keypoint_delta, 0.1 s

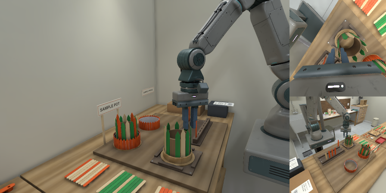R 148 227 550, 0 100 0, -97 0 -23, 18. Camera 363, -1 21 98, 100 4 0

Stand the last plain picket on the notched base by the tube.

R500495500
